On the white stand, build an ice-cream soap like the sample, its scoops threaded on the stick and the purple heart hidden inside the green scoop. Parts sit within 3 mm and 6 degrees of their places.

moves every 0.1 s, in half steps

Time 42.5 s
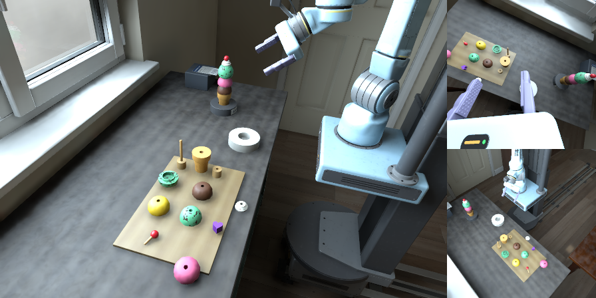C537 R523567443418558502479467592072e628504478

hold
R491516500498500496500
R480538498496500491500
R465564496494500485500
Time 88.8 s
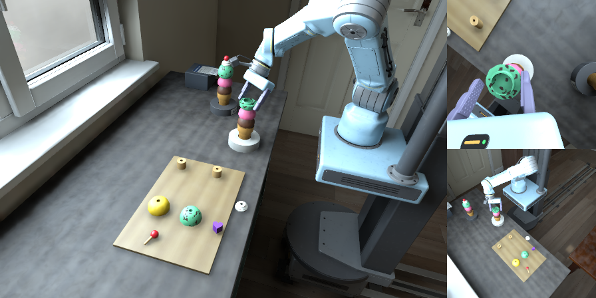C537 R518618474457585471444500583072e573536424

R496498507
hold
hold
hold
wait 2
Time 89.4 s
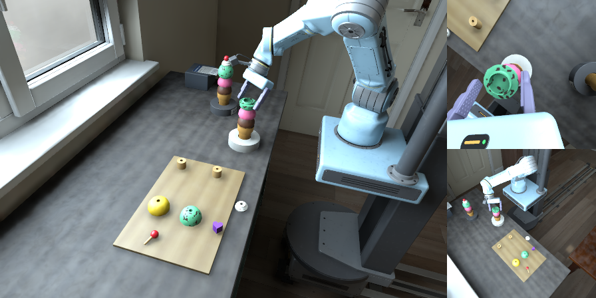C537 R518618475457585471444500583072e572535425

R509476505
R516452504500500500497
R510458474498498499500
R498480435498498499493
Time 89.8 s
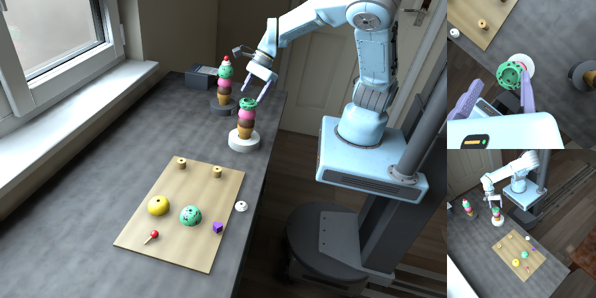C537 R519611471457585470444501583067e579531425

R490500409500498500500
R486512400500496500497e535544421
R481522395e533552422
R480522394500496500496e535550430
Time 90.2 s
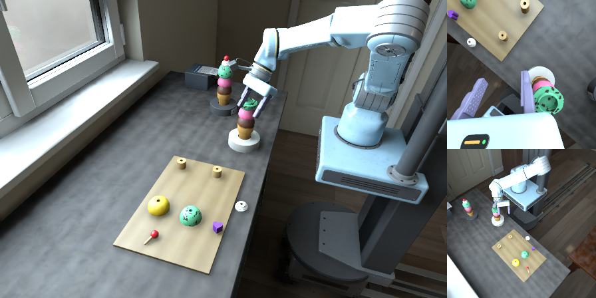C537 R516614449458586470442501581060e587539409

R481522392500496500500
R481522392500496500496
R481522395500496500500
R481522395500496500497
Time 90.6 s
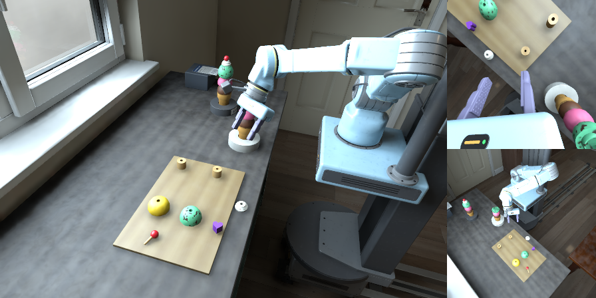C537 R511618426459586469440501580052e595550396

R480522394500496500500e526556455
R480522397500496500496e523556460
R483522396500496500500e519554467
R482524393500496500496e518554469
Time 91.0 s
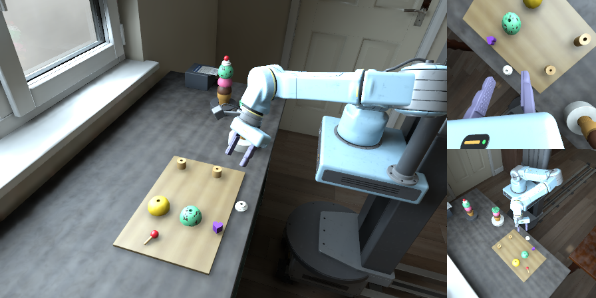C537 R507623402461586468438501578044e600563387

R481524395500496500500e510554474
R481530400498496499500e507556476
R482546414e498562478
R484562431500498500500e495566481
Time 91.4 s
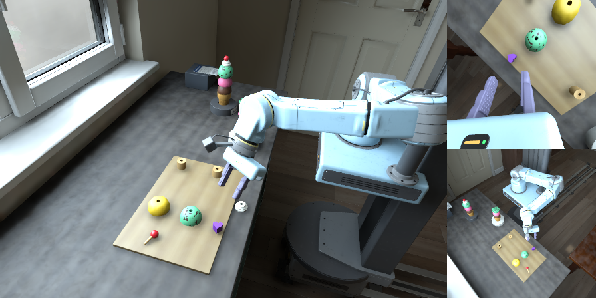C537 R503632382462587467436501577042e602575382

R485562457
R488548481
R491526495
hold
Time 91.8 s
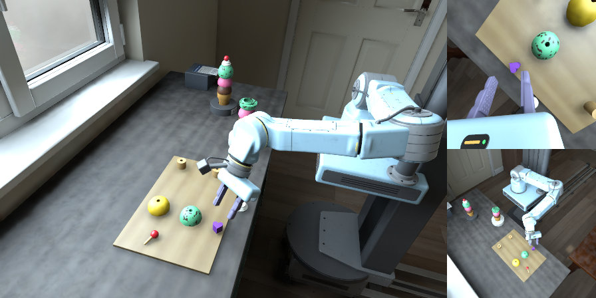C537 R501641377462587467436501577042e600584380

R499500502
hold
hold
hold
R495518497
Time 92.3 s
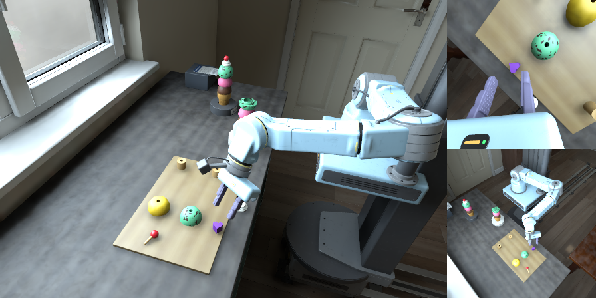C537 R500641377462586467436501577042e600584380

R490538494500500500497
R487546490
R490542490500500500488e489540496
R496530486
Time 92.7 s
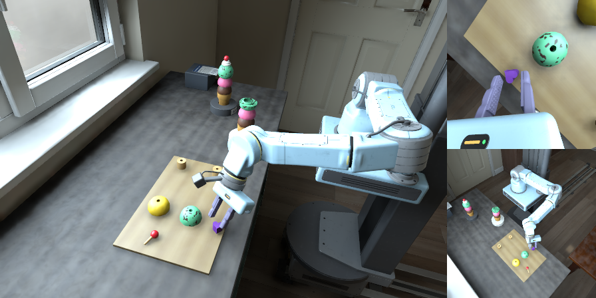C537 R498650375462587467436501577030e597591379

R502518485
R503508490
R502504497
hold
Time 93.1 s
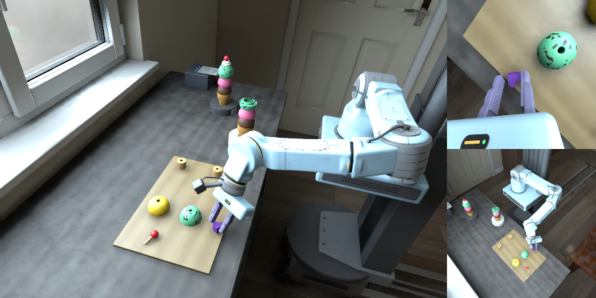C537 R498652374462587467436501577030e598594379

R501500498500498500489
hold
hold
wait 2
R500498500500502500497
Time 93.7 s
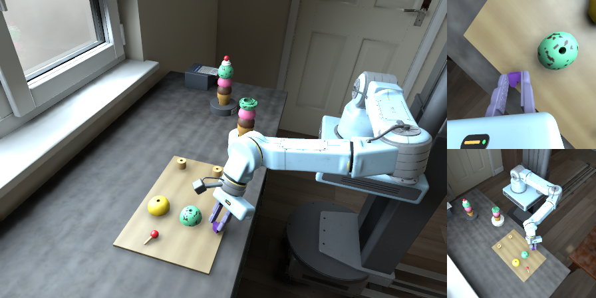C537 R499652373462587467435501576022e598594379

R500498500500502500497
R500500500500500500497
hold
R501498503
R502480508
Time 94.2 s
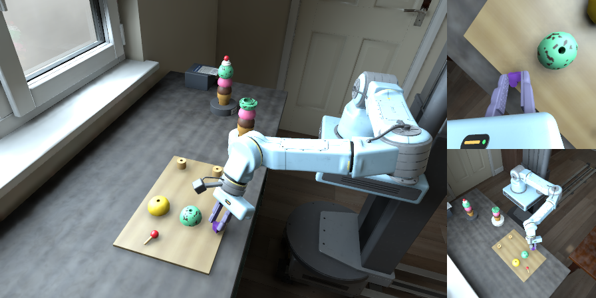C537 R499651374462587467436501577022e598593379

R505460516
R511452541500502500500
R518452565e509450508
R524454580500504500500e508450509
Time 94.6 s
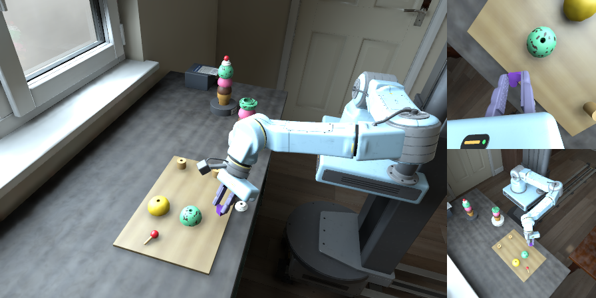C537 R501642382462586467436501577022e599584380

R527456586500504500500e506444513
R525458590500504500500e502440517
R526458593500504500500e496436523
R527458591e495438525
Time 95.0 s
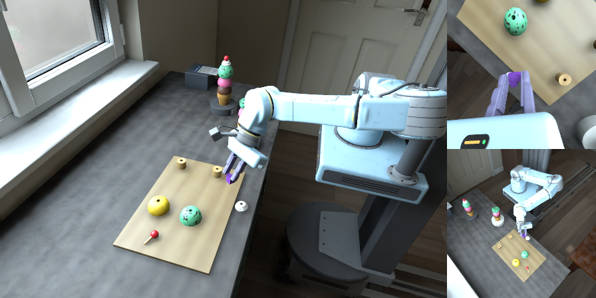C537 R507633401461586468438501579022e600571384

R527456591501504498500
R526456593
R527458591500504500500
R526458593
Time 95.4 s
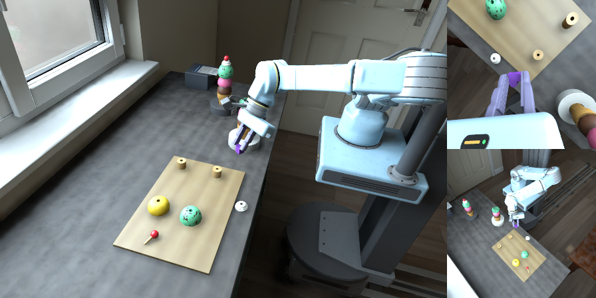C537 R513623421460586469440501580022e598556391

R525458590502504501500e488442541
R526456593501506498500e489444544
R528458589501504498500e488442550
R525458590500504500500
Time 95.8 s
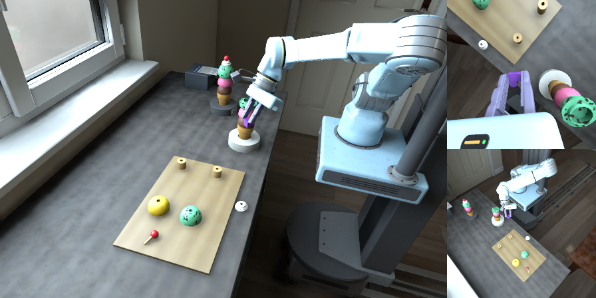C537 R520614441459586470442501582022e595543402

R523460585500504500500
R520470566
R515478547501502498500
R506488522
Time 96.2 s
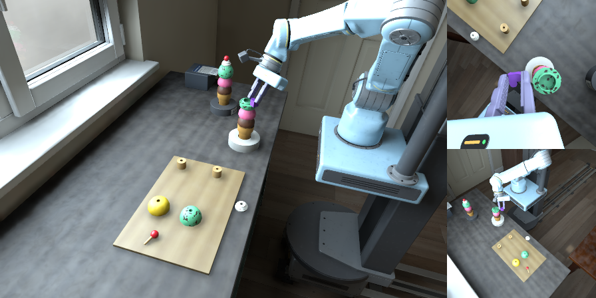C537 R524607456459586471444501583022e594533412

R501496507
hold
hold
R492502526504496500500
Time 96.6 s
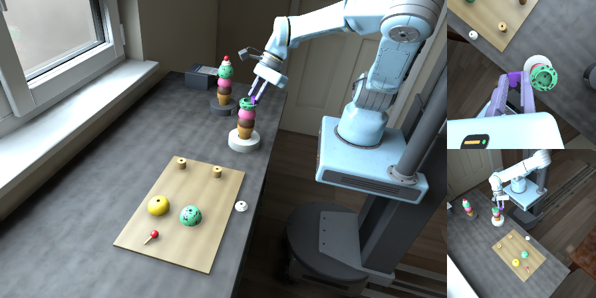C537 R524607457459586471444501583022e594533413

R486506554506492501500
R482512564506490501500
R486516554506490501500
R491522532
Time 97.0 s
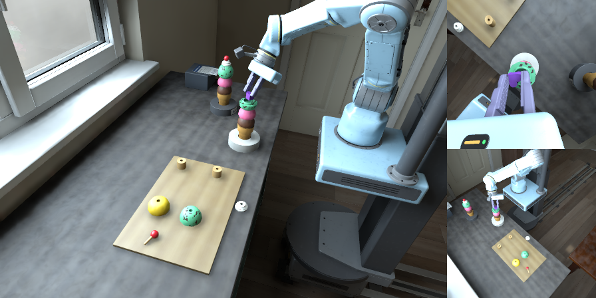C537 R521609469460587472439497579022e584530422

R498526512
R500522500501500498500
R500514500
R500508500
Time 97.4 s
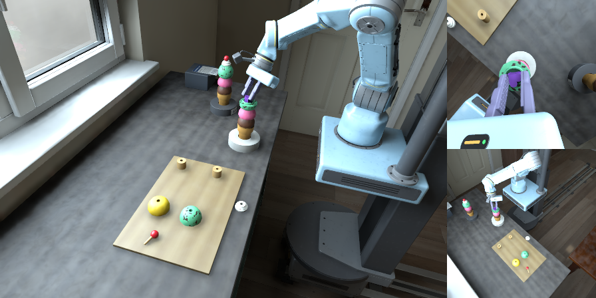C537 R521614470461588473438497578022e580532423

hold
hold
hold
R500498500500500500507
hold
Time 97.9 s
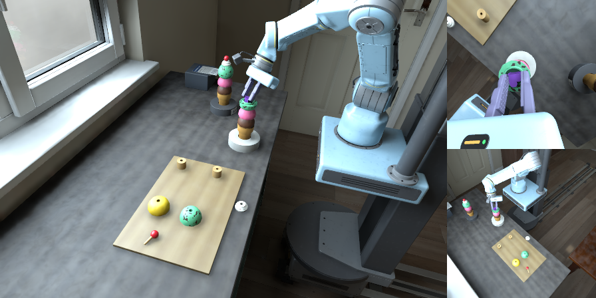C537 R521614470461588473438497578022e580532423

hold
hold
R498500503500500500508
R494500506
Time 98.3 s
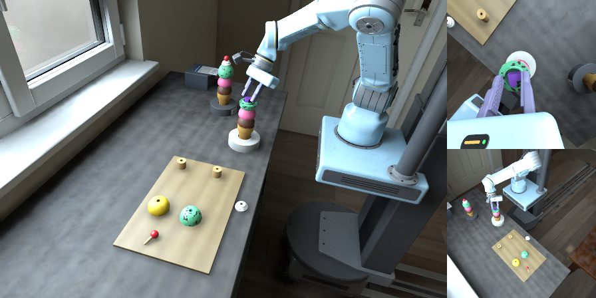C537 R520614471461588473438497578035e580532423

R493498508
hold
hold
hold
